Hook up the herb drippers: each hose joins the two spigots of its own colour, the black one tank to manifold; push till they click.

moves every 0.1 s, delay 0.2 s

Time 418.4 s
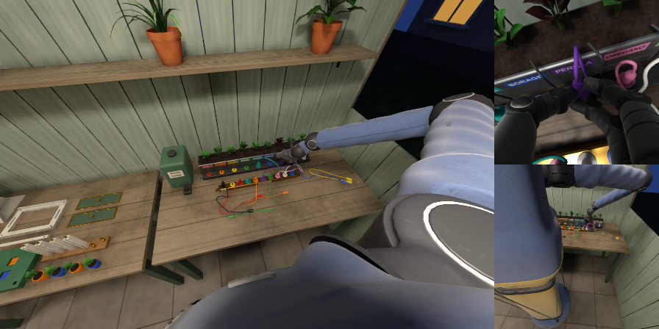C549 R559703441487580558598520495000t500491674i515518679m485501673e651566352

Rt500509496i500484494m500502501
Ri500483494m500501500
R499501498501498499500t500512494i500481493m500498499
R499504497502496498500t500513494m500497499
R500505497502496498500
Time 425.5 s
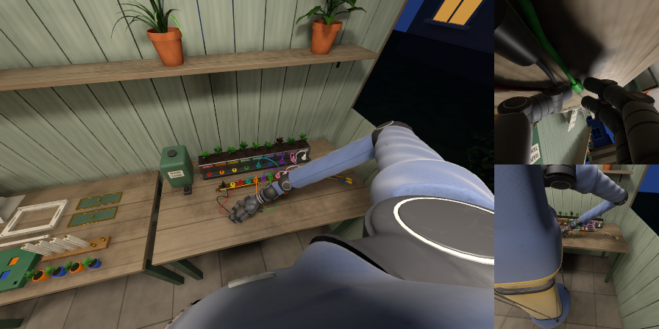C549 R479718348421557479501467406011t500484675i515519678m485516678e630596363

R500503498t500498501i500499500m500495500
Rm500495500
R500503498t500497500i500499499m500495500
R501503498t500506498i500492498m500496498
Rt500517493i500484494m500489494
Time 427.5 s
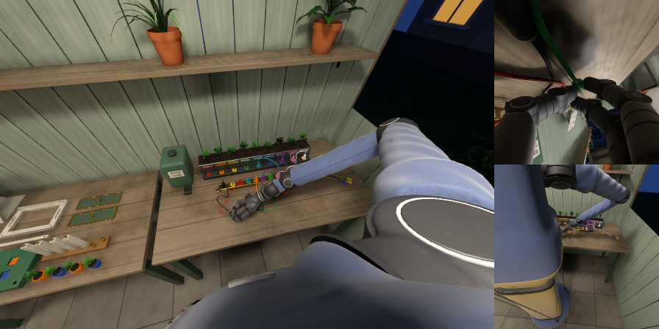C549 R480713347421558478501466406000t500489675i515518679m485501675e632593363

R507486508501500500500
R514479515506498499500
R520473522514496497500
R524467527526492494500t500511495i500482493m500496498e524465490
R527466530535488491500e525463488
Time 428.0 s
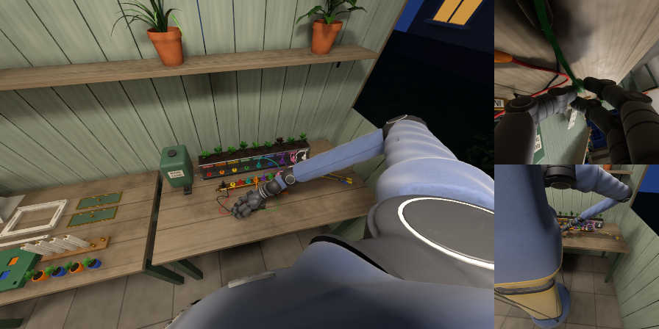C549 R485707353422560481503473404000t500489675i515518679m485501675e639585360

R528465533540484488500t500514494i500480492m500494497e522467487
R527467535541482484500t500517492i500478490m500492496e519471489
R522471540539481481500t500519490i500475489m500490495e507475498
R517475546538479478500t500522489i500473488m500488494e495480507
R508482551536478474500t500524487i500471486m500487493e479483522
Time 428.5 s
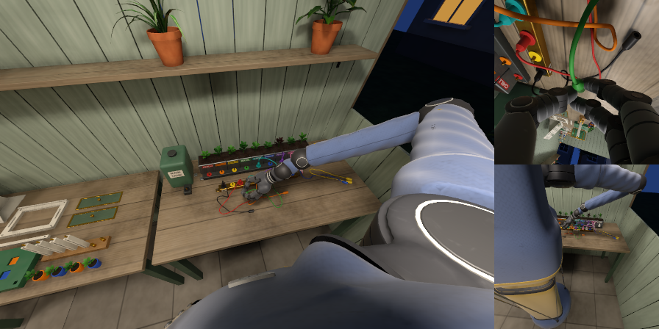C549 R500690373438578511530536412000t500490675i515518679m485500674e648568356

R501489554533479472500e465489531
R493495556530479469500i500470486m500487493e454502537
R488500553527479468500e444503541
R486506548522481470500
R486510544518485473500
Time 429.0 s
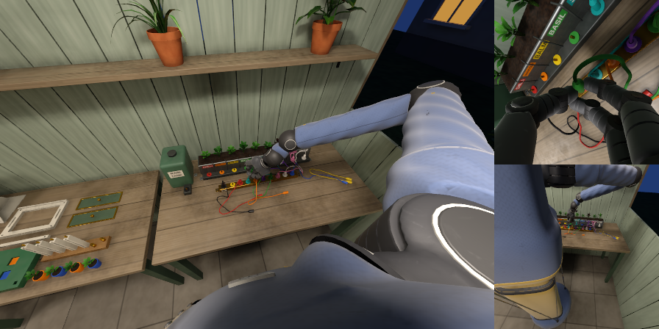C549 R503684402467584543580549465000t500491675i515518679m485499674e629564371

R489517537513490480500t500526485i500472488
R491523530507495488500
R495528521e476512509
R497529513
R498523506501500500500
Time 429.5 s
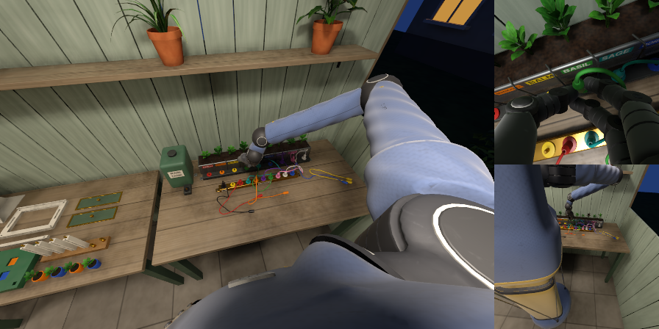C549 R498693424486580558597522493000t500491675i515518679m485499674e606567383

R498516502
R498507499t500524487i500473488m500488494
R499501498t500519490i500477490m500492496
Rt500513494i500481493m500496498
Rt500510495i500484494m500498499
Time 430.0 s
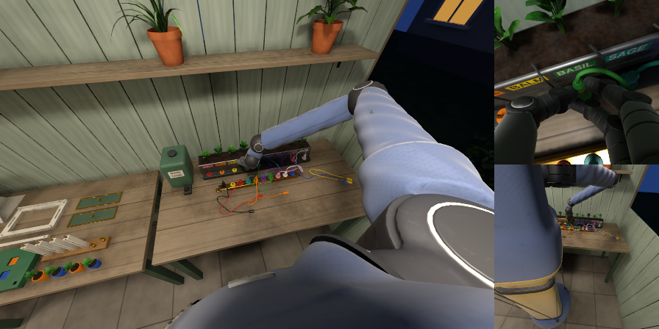C549 R497703427487580558597521493000t500491675i515518679m485500674e603571383

Rt500512494i500483493m500497498
R500502498500497498500t500514494i500481493m500495498
R501507496500495497500t500515493
R500507496500496498500
R500505497i500480492m500494497
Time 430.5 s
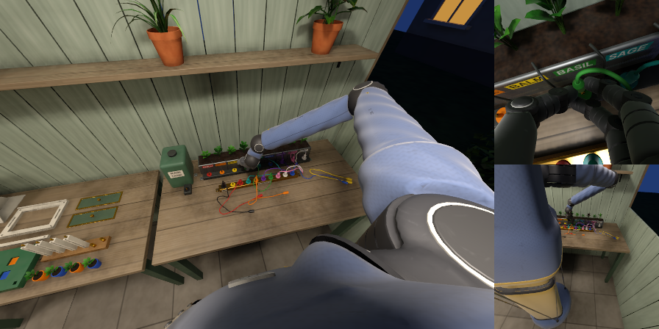C549 R497704427486580558598520496000t500491675i515518680m485501675e603571384

R500504499
R500504499
R500505499
R500506499
R500508499t500518491i500477491m500491496
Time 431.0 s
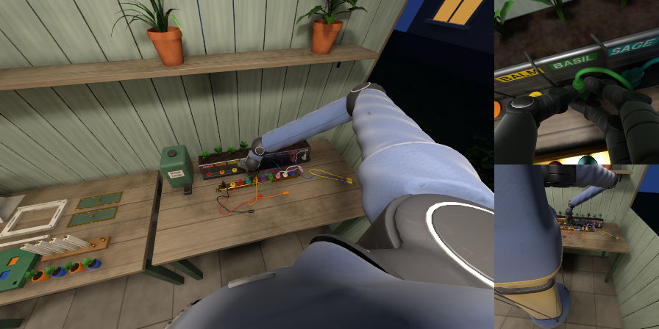C549 R497708426486580558598519498000t500491675i515518680m485501675e603573384

R500510500t500522488i500475489m500489494
R499511501t500525486i500472488m500486493
R500514500t500528483i500469486m500484491
R500514500t500531481i500466484m500482489
Rt500532480i500465484m500481489
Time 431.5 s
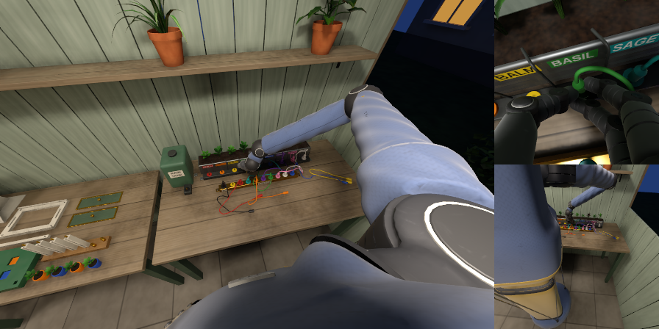C549 R497710427486580558598519498000t500491675i515518679m485500674e601575385

R500510501
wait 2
R500506500t500529482i500468485m500484491
R500501499t500513492i500481492m500499498
R500499499t500493500i500498498m500517503
R500499499t500484502i500505499m500524504
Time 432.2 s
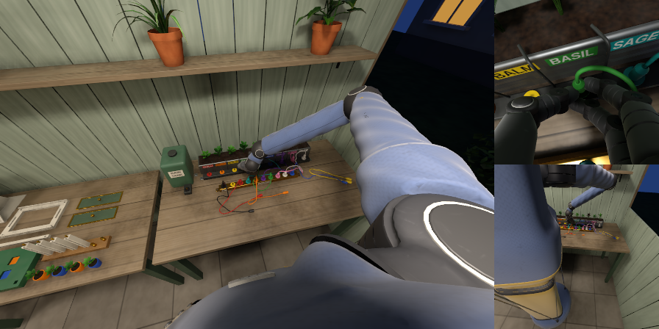C549 R497711427486580558598519498000t500492674i515518679m485499674e602575385

R499498498t500482503i500506499
Rt500485503m500520505
R501498499t500495501i500503500m500519505
R501498499t500497500i500506500m500521504
R501493495t500497500i500507500m500516503
